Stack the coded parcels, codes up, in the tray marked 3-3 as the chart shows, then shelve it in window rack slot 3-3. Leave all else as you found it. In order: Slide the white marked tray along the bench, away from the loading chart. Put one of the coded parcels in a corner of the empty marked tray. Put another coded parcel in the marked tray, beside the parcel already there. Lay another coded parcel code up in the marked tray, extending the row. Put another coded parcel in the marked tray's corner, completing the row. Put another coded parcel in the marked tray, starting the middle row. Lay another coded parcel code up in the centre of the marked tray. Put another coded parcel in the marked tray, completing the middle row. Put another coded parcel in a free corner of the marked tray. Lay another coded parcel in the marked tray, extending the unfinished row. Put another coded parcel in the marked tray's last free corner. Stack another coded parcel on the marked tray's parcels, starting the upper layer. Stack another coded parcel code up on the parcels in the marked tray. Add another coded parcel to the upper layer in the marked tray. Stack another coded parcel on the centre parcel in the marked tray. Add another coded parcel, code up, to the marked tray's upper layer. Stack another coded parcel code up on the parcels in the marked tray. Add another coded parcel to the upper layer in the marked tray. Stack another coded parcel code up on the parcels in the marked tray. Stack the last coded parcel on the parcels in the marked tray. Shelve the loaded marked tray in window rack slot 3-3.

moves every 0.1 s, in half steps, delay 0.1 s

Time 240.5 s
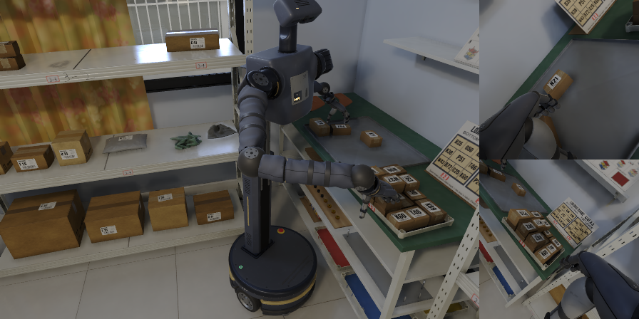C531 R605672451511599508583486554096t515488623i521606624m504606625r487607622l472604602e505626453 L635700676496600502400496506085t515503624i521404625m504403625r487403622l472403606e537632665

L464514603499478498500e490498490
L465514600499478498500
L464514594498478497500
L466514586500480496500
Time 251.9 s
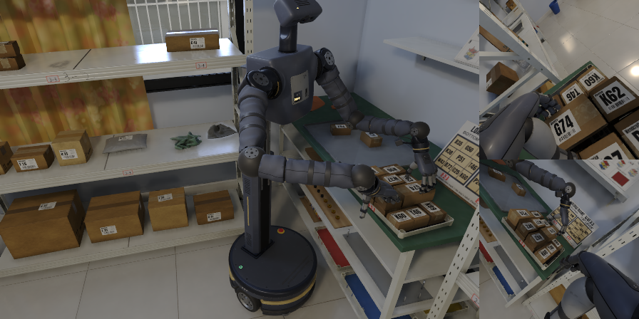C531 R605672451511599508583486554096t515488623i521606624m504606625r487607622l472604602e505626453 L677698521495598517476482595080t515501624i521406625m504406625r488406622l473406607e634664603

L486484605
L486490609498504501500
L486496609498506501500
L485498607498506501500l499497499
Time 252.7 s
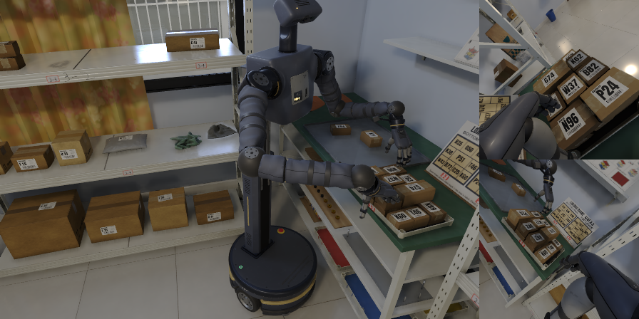C531 R605672451511599508583486554096t515488623i521606624m504606625r487607622l472604602e505626453 L671694565497599513481486597085t515503624i521403625m504403625r488403622l472403606e623663642

L486504609498504501500e447472581
L485504607498506501500e444472571
L485506607498506501500
L485508607498504501500
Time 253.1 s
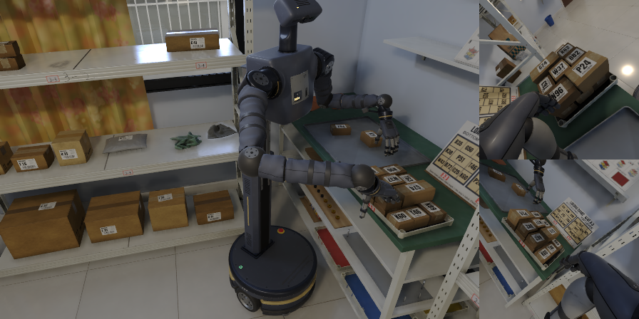C531 R605672451511599508583486554096t515488623i521606624m504606625r487607622l472604602e505626453 L667695592498599510486489598085t515503624i521403625m504403625r488403622l472402606e607656664

L485508607497504499500
L485508607497504499500
L485508607500504500500
L487510606500504500500
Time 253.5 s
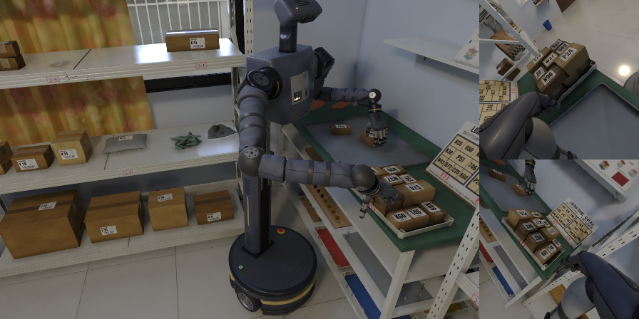C531 R605672451511599508583486554096t515488623i521606624m504606625r487607622l472604602e505626453 L664697613498600508488492599085t515503624i521403625m504403625r488403622l472402606e597651671

L488510608498504501500e457482517
L486510609498506501500
L485512607497506499500
L485512607497504499500
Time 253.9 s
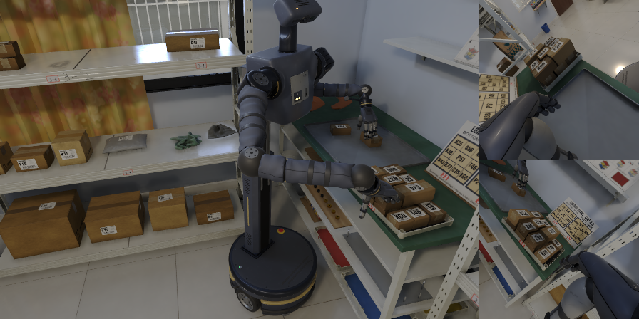C531 R605672451511599508583486554096t515488623i521606624m504606625r487607622l472604602e505626453 L661699637499600506492494599085t515503624i521403625m504403625r488403622l472402606e587647676

L485512607498504501500
L485512607498504501500
L487512606498506501500
L487514606500506500500
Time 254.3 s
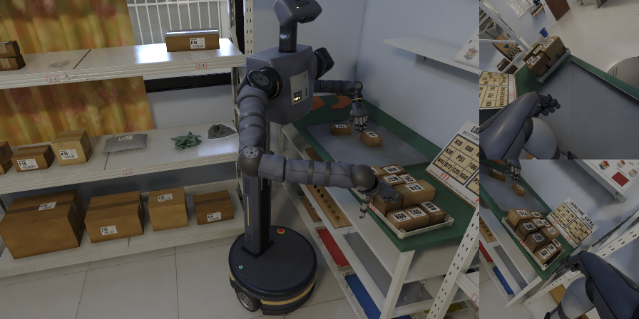C531 R605672451511599508583486554096t515488623i521606624m504606625r487607622l472604602e505626453 L658701661499600503495497600085t515503624i521403625m504403625r488403622l472402606e584642679

L487516606499504498500
L486518605497504499500
L486520600498504501500
L488518592500504500500
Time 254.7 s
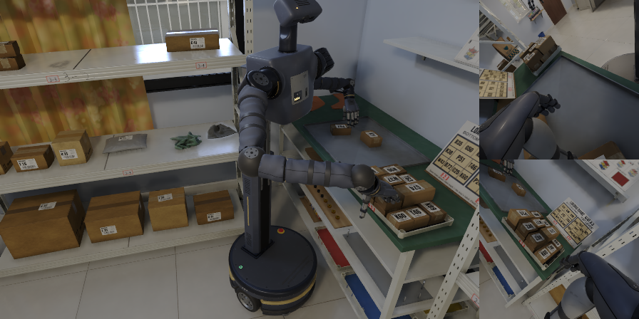C531 R605672451511599508583486554096t515488623i521606624m504606625r487607622l472604602e505626453 L654705687500600501499499600085t515503624i521403625m504403625r488403622l472402606e590638682

L492514571500504500500
L494510547
L497506523
L498502508
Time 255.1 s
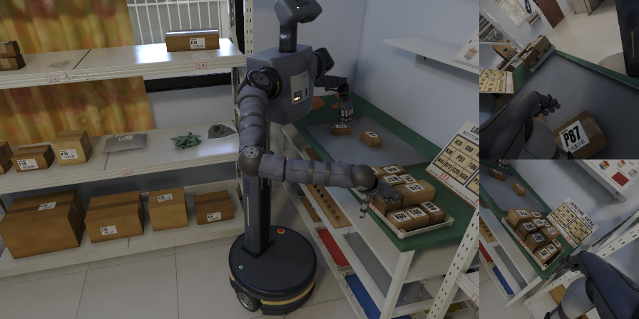C531 R605672451511599508583486554096t515488623i521606624m504606625r487607622l472604602e505626453 L652708701500600500501500600085t515503624i521403625m504403625r488403622l472402606e597636683

L498500501
hold
L500504500
L502520499500502500500
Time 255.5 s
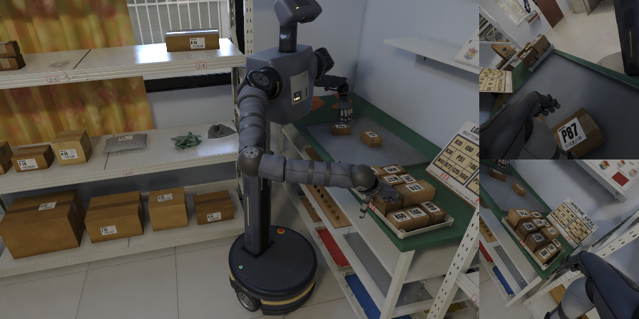C531 R605672451511599508583486554096t515488623i521606624m504606625r487607622l472604602e505626453 L652708702500600500501500600085t515503624i521403625m504403625r488403622l472402606e598636683

L501536497
L501544497
L501546497
L500540500
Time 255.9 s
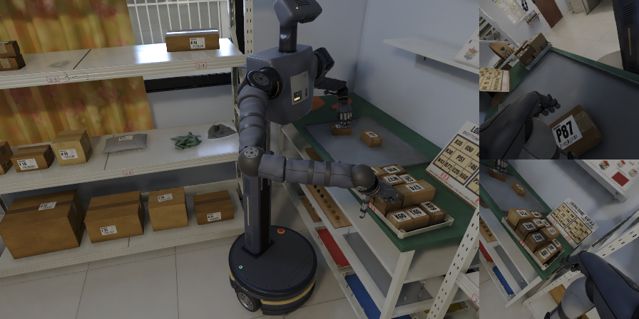C531 R605672451511599508583486554096t515488623i521606624m504606625r487607622l472604602e505626453 L652716701500600500502500600085t515503624i521403625m504403625r488403622l472402606e603639680

L500532500
L500522500
L500512500
hold
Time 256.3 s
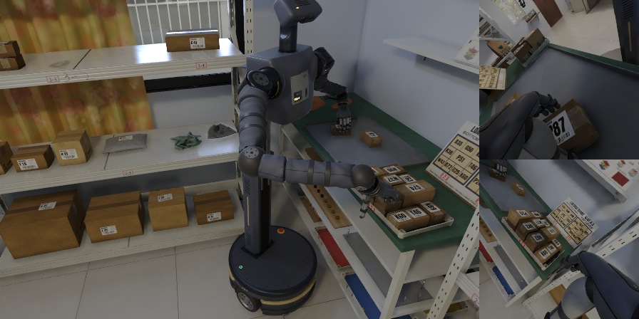C531 R605672451511599508583486554096t515488623i521606624m504606625r487607622l472604602e505626453 L652723701500600500502500600085t515503624i521403625m504403625r488403622l472402606e607641678

hold
Lt500495500i500505500m500504500r500504500l500503502
Lm500505500l500504502
Lt500495500i500505500m500505500r500504500
Lt499495500i500505500m500505500r500505500l500503501
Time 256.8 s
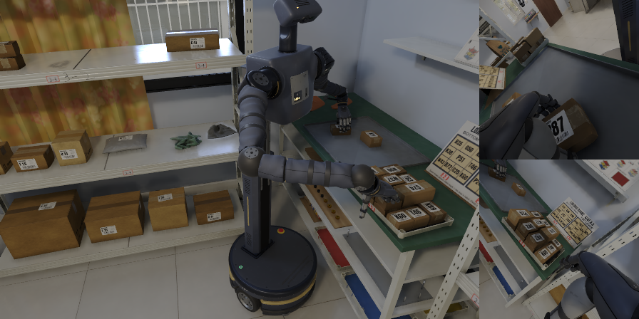C531 R605672451511599508583486554096t515488623i521606624m504606625r487607622l472604602e505626453 L652723701500600500502500600076t516499624i521408625m504407625r488406622l472406607e607641678

Lt499495500i500505500m500505500l500504501
Lt500499500i500505500m500505500r500505500
Lt500498500i500502500m500501500r500506500l500505501
Lt500491501i500503501
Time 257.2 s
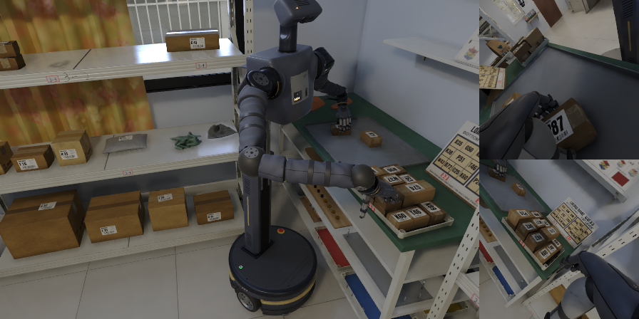C531 R605672451511599508583486554096t515488623i521606624m504606625r487607622l472604602e505626453 L652723701500600500502500600072t515498624i521412625m504411625r488411622l472410608e607641678

Lt500484500i500505500m500501499r500501500
Lt500482500i500507500m500503500r500501500
Lt500484500l500501500
Li500508500m500504500l500502500
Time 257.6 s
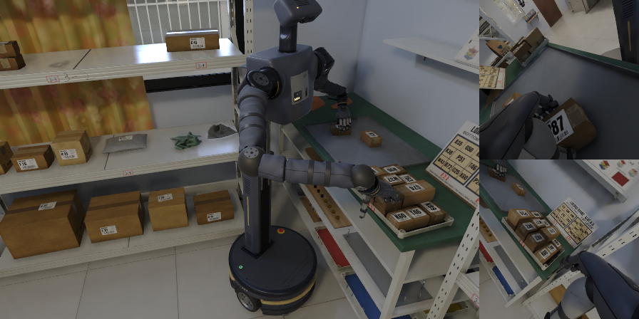C531 R605672451511599508583486554096t515488623i521606624m504606625r487607622l472604602e505626453 L652723701500600500502500600069t516495625i521411625m504411625r487412622l472413609e607641678

hold
Ll500502501
Lt499485499
hold
L500496500
L500488500l501501500
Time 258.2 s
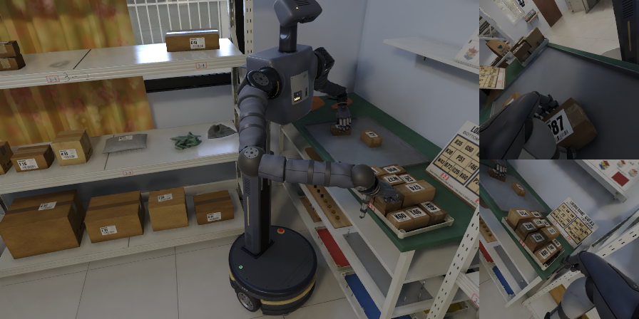C531 R605672451511599508583486554096t515488623i521606624m504606625r487607622l472604602e505626453 L652723701500600500502500600069t516495624i521412625m504411625r487412622l472413609e607641678

L501468497
L500452488
L501446461500498500500
L500446431
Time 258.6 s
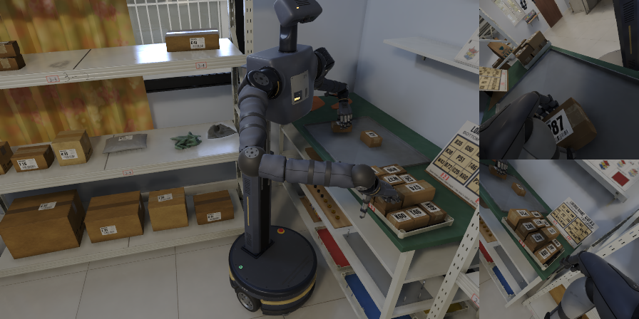C531 R605672451511599508583486554096t515488623i521606624m504606625r487607622l472604602e505626453 L652714697500600500501500600069t516495624i521412625m504411625r487412622l473413609e597639681

L500456410499496498500e430504503
L503468400499496498500
L504472394498496501500t498485500l500501500
L504474394498496501500
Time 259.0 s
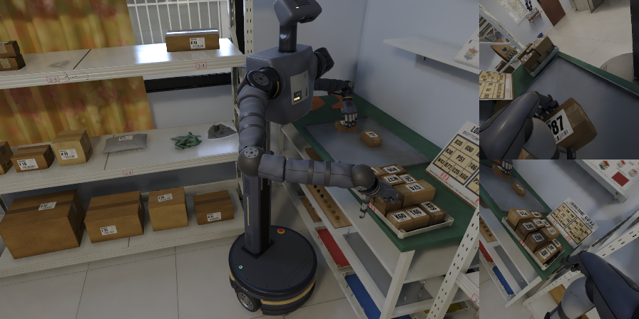C531 R605672451511599508583486554096t515488623i521606624m504606625r487607622l472604602e505626453 L653705676500600501499499600069t516495624i521412625m504411625r487412622l473413609e583641680

L504478394499496498500
L504480394499496498500
L503478395498496501500
L503478395498496501500
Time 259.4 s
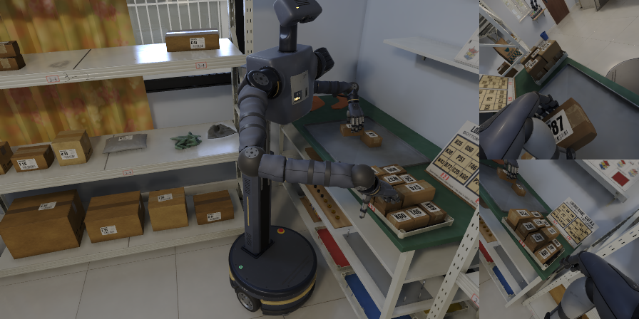C531 R605672451511599508583486554096t515488623i521606624m504606625r487607622l472604602e505626453 L654701653500600501495499600069t515495625i521412625m504411625r487412622l472413609e579644677

L504480394497496499500
L504480394497496499500
L504480397500496500500
L504480397500496500500
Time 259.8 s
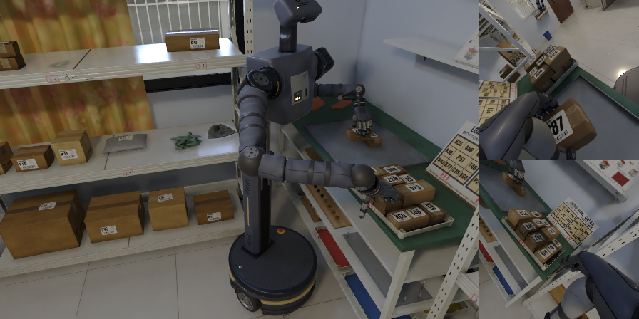C531 R605672451511599508583486554096t515488623i521606624m504606625r487607622l472604602e505626453 L654696629500600501492499600069t515495625i521412625m504411625r487412622l472413609e581649674

L503480395497496499500
L503482395497496499500
L503484395500496500500
L504484394500496500500
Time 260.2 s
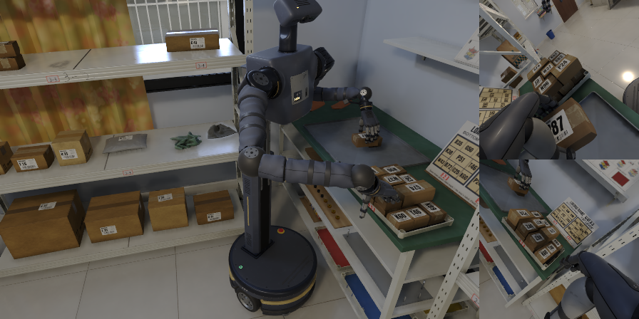C531 R605672451511599508583486554096t515488623i521606624m504606625r487607622l472604602e505626453 L655693606500600501489499599069t515495625i521412625m504411625r487412622l472413609e589654669

L504486394500496500500
L503488395498496501500
L502490393497494499500e551538444
L502490393e549540433
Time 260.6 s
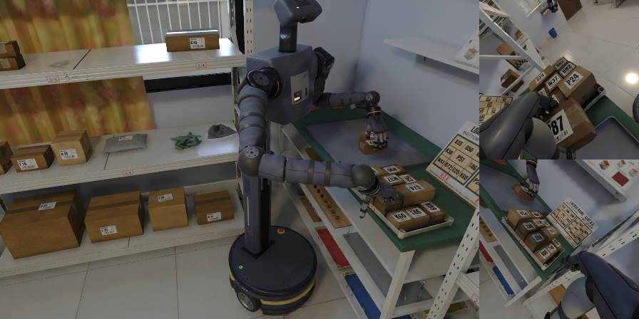C531 R605672451511599508583486554096t515488623i521606624m504606625r487607622l472604602e505626453 L656690582500600501486499599069t515495625i521412625m504411625r487412622l472413609e601661659

L502492393500496500500
L504494394500496500500
L504496394497496499500
L503498395497496499500e531526409
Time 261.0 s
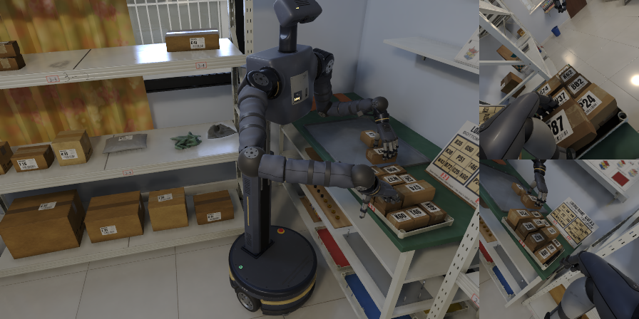C531 R605672451511599508583486554096t515488623i521606624m504606625r487607622l472604602e505626453 L657689558500600501483499598069t515495625i521412625m504411625r487412622l472413609e613668642

L502498393500496500500e525522403
L502498393500496500500e524516404
L502502393497496499500t500485499r501502500l499502501
L503504395497496499500
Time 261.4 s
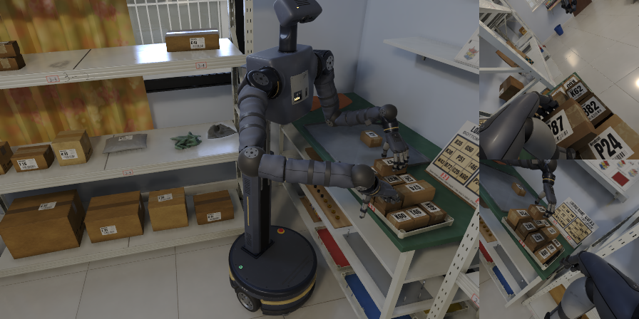C531 R605672451511599508583486554096t515488623i521606624m504606625r487607622l472604602e505626453 L657689537499600501480499598069t515495625i521412625m504411625r487412622l472413609e618671626

L503504395499496498500
L503506395500496500500
L502508393498496501500l501501500e526482421
L503508395497496499500e539472434
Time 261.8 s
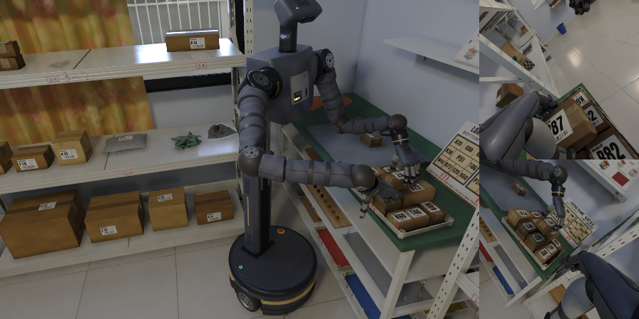C531 R605672451511599508583486554096t515488623i521606624m504606625r487607622l472604602e505626453 L658691510499600501477499597069t515495624i521412625m504411625r488412622l472413609e623669601

L504510401499496498500e547464441
L503510411499496498500e548460447
L503508432498496501500e539464459
L502506455498496501500e526472474
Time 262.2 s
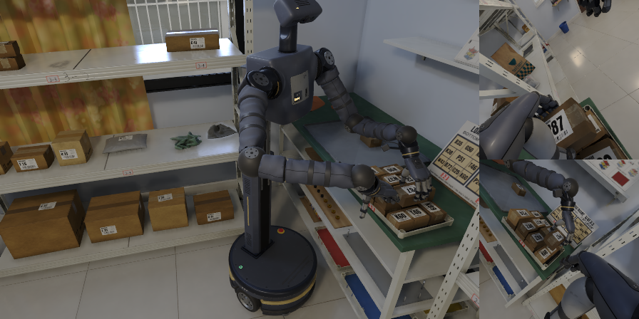C531 R605672451511599508583486554096t515488623i521606624m504606625r487607622l472604602e505626453 L658693490500600501474499597069t515495624i521412625m504411625r488412622l472413609e633661588

L502502478e512486489
hold
hold
hold
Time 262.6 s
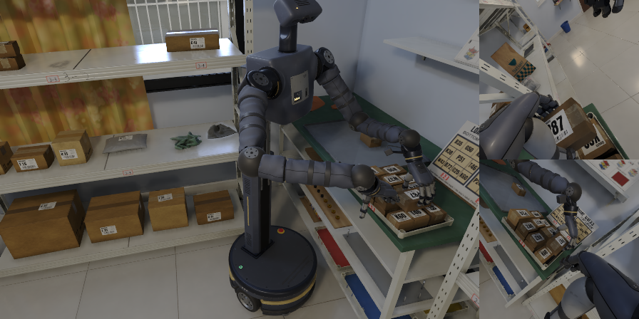C531 R605672451511599508583486554096t515488623i521606624m504606625r487607622l472604602e505626453 L659693487500600501473499596069t515495624i521412625m504411625r488412622l472413609e634659586

L500516504497502499500
L501530506497506499500
L500540504
L499542503
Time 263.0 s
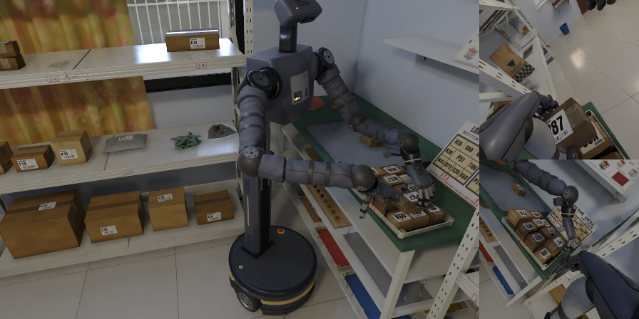C531 R605672451511599508583486554096t515488623i521606624m504606625r487607622l472604602e505626453 L659699488500600500476500597069t515495624i521412625m504411625r488412622l472413609e634660588

L498544501
L500542500
L498536501
L498528501
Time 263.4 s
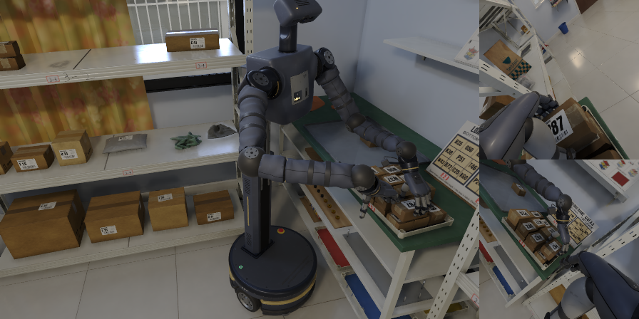C531 R605672451511599508583486554096t515488623i521606624m504606625r487607622l472604602e505626453 L659707488500600500476500597069t515495624i521412625m504411625r488412622l472413609e632662588

L500520500
L500514500t499489500i500506500m500503500r500502500
Lt500496500i500502500m500501500r500501500l500501500
Lt500501500i500499500m500499500r500499500l500499500
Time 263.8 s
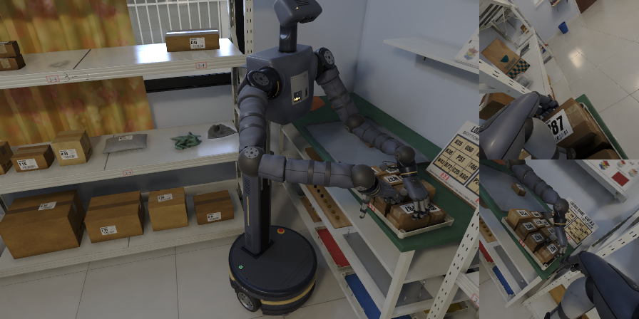C531 R605672451511599508583486554096t515488623i521606624m504606625r487607622l472604602e505626453 L659711488500600499476501597070t515496624i521411625m504411625r488412622l472413609e631662588

Lt500502500i500498500m500498500r500497500l500498500
Lt500503500i500496500m500496500r500496500l500496499
Lt500504500i500496500m500495500r500495500l500496499
Lm500497500l500494498
L500500500
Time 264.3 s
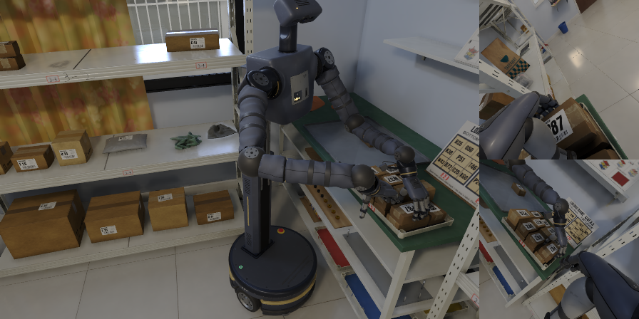C531 R605672451511599508583486554096t515488623i521606624m504606625r487607622l472604602e505626453 L659711488500600499476501597079t515500624i521407625m504406625r488406622l472407608e631662588

L500500500502500499500t500500501
L502496499508500502500t500499500
L504490495516500505500t500499500
L505488493522498506500
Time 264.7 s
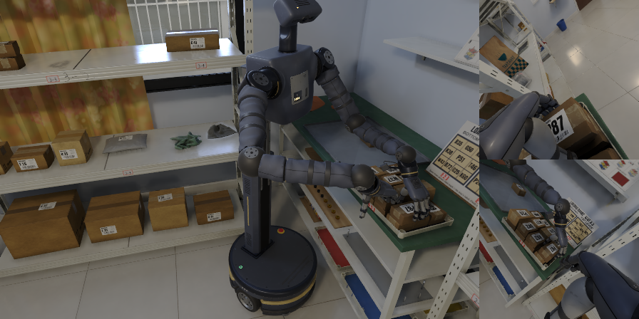C531 R605672451511599508583486554096t515488623i521606624m504606625r487607622l472604602e505626453 L659710488498600506476494597079t515500624i521406625m504406625r488406622l472404607e632660585

L503488494525498507500
L504488495524500505500
L503488498521500504500t500495500i500505500m500504500r500504500l500504501
Li500506500m500505500l500504502
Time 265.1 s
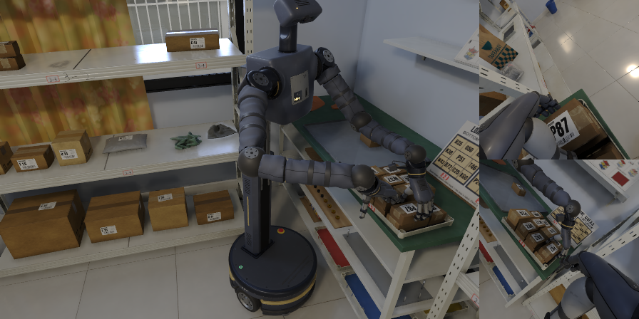C531 R605672451511599508583486554096t515488623i521606624m504606625r487607622l472604602e505626453 L660708488494597523476476594078t515499624i521407625m504407625r488406622l472405607e634654575

L498498505t500495500i500506500m500505500r500505500l500502501
L499500510t500499500i500501500m501500500r500507500l500505501
L499500510t500494500i500504500m500501500r500503500l500504501
L498500508t500488500i500506500m500503500l500502501
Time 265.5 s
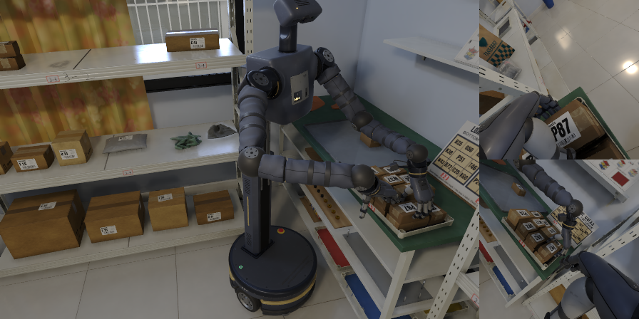C531 R605672451511599508583486554096t515488623i521606624m504606625r487607622l472604602e505626453 L659708489494597524476475594069t515495624i521412625m504410625r488413622l473412609e634654576

L498500508t500486500i500507500m500504500
L499494503t500494500i500503500
L501488497t500505500i500498500m500499500r500499500l500499500
L501472497t500511500i500495500m500498500r500498500
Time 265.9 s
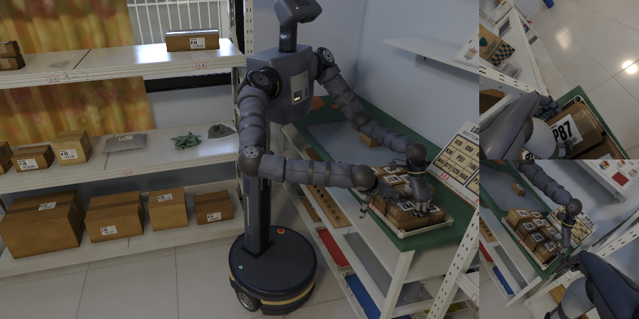C531 R605672451511599508583486554096t515488623i521606624m504606625r487607622l472604602e505626453 L659707490494597524476475594053t515484624i521417625m504414625r488413622l472411609e634655577

L501458497t500510500i500495500
L500442500
L500432500
L500440500
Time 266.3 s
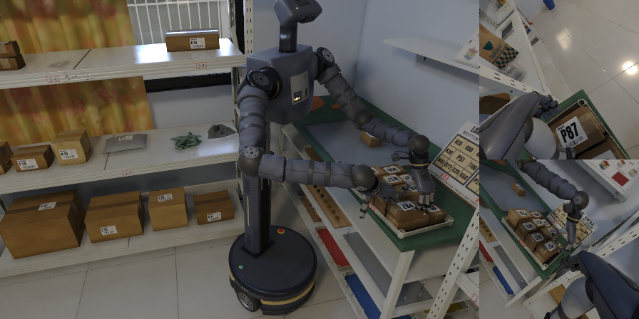C531 R605672451511599508583486554096t515488623i521606624m504606625r487607622l472604602e505626453 L659695490494597524476475594067t515494624i521412625m504412625r488411622l473411609e637653577

L500458500
L501480502
hold
L500500500
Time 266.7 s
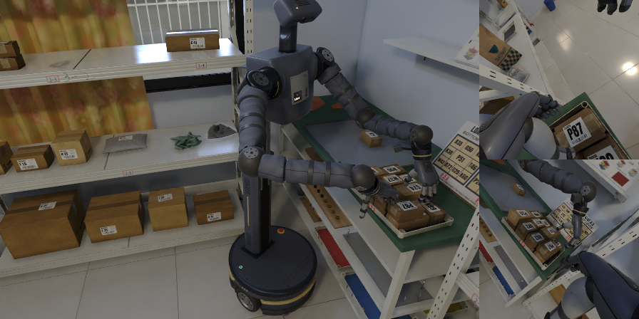C531 R605672451511599508583486554096t515488623i521606624m504606625r487607622l472604602e505626453 L659689490494597524476475594067t515494624i521412625m504412625r488411622l473411609e638651576

hold
hold
Le487508494
Le472516486
Le462518482
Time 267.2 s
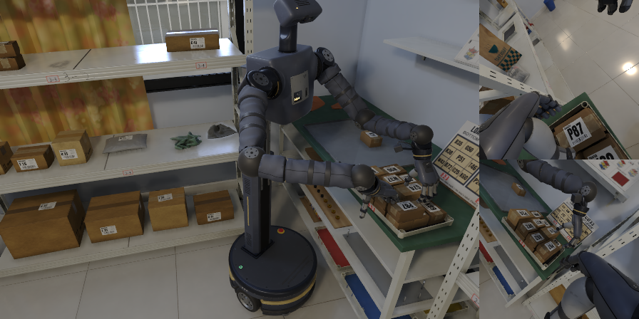C531 R605672451511599508583486554096t515488623i521606624m504606625r487607622l472604602e505626453 L659689489494597524476475594067t515494624i521412625m504412625r488411622l473411609e635653575

Le461516481
hold
Le489504493
hold
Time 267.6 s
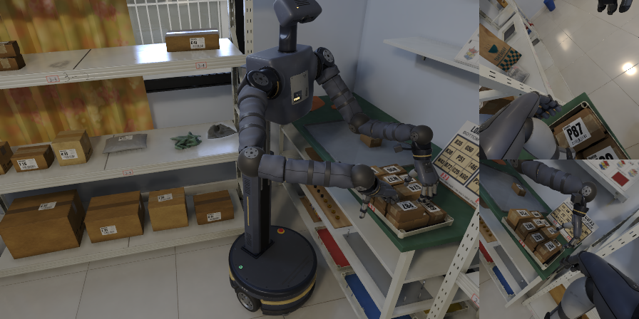C531 R605672451511599508583486554096t515488623i521606624m504606625r487607622l472604602e505626453 L659689490494597524476475594067t515494624i521412625m504412625r488411622l473411609e630655572

hold
hold
L505494525499494498500e517506530
L509488552499486498500e535512561
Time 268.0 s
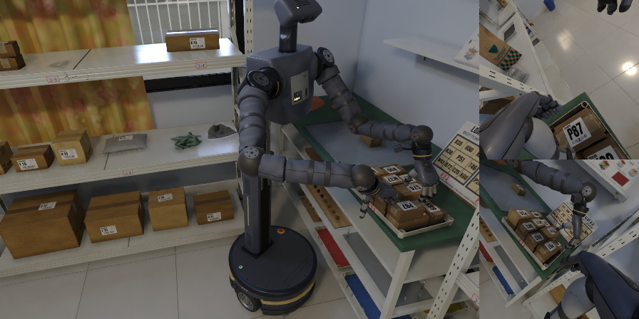C531 R605672451511599508583486554096t515488623i521606624m504606625r487607622l472604602e505626453 L660688491494597524474475593068t515494624i521412625m504412625r488411622l473411609e631656574

L515488579499482498500e541514585
L518486596498478497500t500504500i500496500m500496500r500497500l500496498e530520593
L518488605498474497500t500509500i500491500m500491500r500492500l500492497
L516492606498474497500
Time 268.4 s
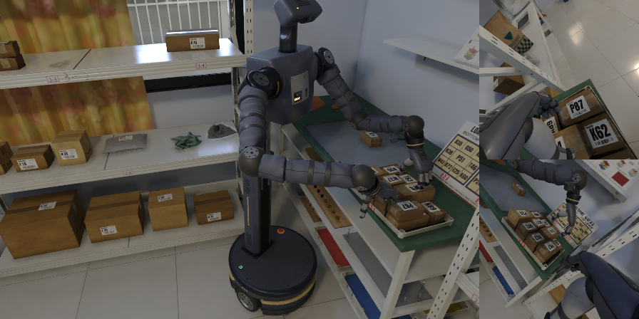C531 R605672451511599508583486554096t515488623i521606624m504606625r487607622l472604602e505626453 L663686511493597521458478588075t515498625i521408625m504408625r488408622l473409608e637660594

L517498607498474497500
L518504609499474498500
L520508608499474498500
L520508608498474497500
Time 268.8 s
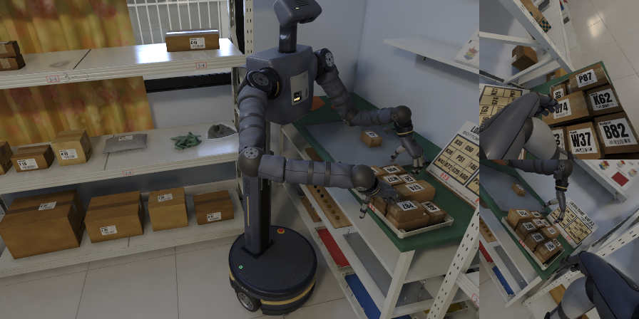C531 R605672451512599508583486554096t515488623i521606624m504606625r487607622l472604602e505626453 L666686532491598518443481580085t515503624i521403625m504403625r488403622l473403606e635664611

L520510608498474497500
L519510606498474497500
L517510607500474496500
L517512607500474496500
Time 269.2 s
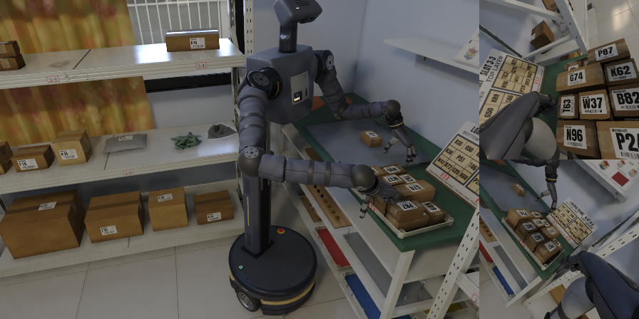C531 R605672451511599508583486554096t515488623i521606624m504606625r487607622l472604602e505626453 L671688559491599513425485565085t515504624i521403625m504403625r488403622l473403606e627664637

L519512606498474497500
L519512606498474497500
L517514607500474496500
L517514607500474496500
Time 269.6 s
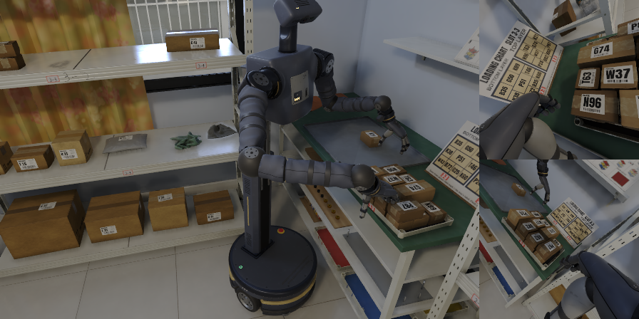C531 R605672451511599508583486554096t515488623i521606624m504606625r487607622l472604602e505626453 L675691583492599510413488548085t515504624i521403625m504403625r488403622l473403606e615660655

L518514605498474497500
L518514605498474497500
L517516607498474497500
L517516607500474496500
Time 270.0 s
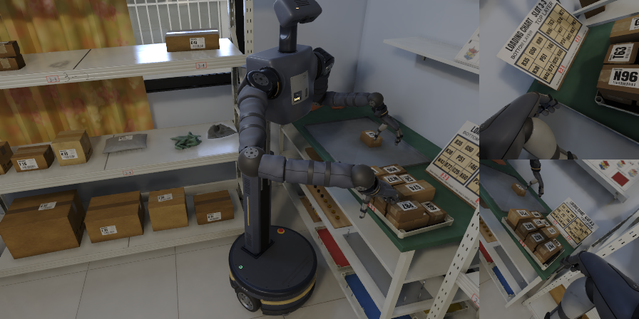C531 R605672451511599508583486554096t515488623i521606624m504606625r487607622l472604602e505626453 L679694607493600506405491530085t515504624i521403625m504403625r488403622l473403606e602656666

L517516607499474494500
L516518606497474495500
L518520605498476497500
L518520605500476496500
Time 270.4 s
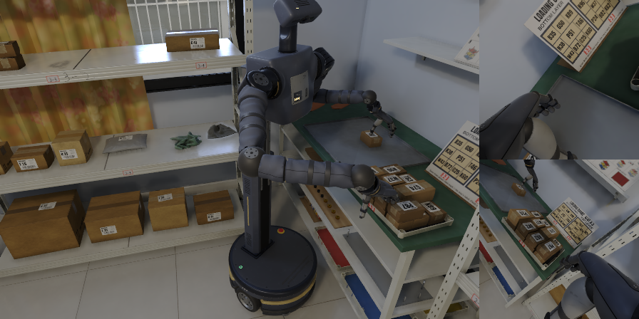C531 R605672451511599508583486554096t515488623i521606624m504606625r487607622l472604602e505626453 L683697627495600503401495513085t515504624i521403625m504403625r488403622l473403606e593654669

L518522605498474497500
L518524605498474497500
L517524599500476496500
L514522589500478496500
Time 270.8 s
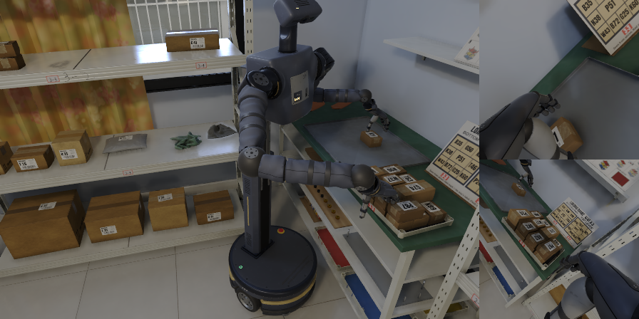C531 R605672451511599508583486554096t515488623i521606624m504606625r487607622l472604602e505626453 L688703653498600501400498492085t515503624i521403625m504403625r488403622l473403606e586653670

L510518570498482497500
L508512546499488498500
L504506523
L501502506502498499500
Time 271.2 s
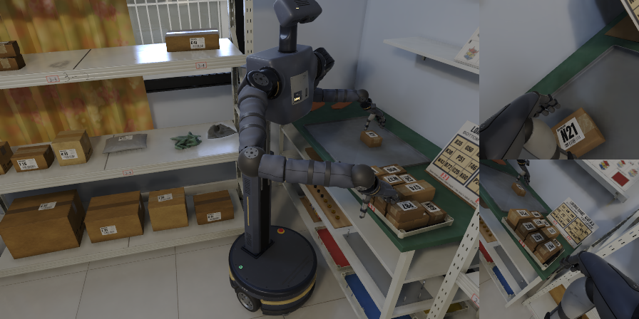C531 R605672451511599508583486554096t515488623i521606624m504606625r487607622l472604602e505626453 L689706665499600499402499483085t515503624i521403625m504403625r488403622l473403606e586653670

L500500500
hold
hold
hold
L502518499
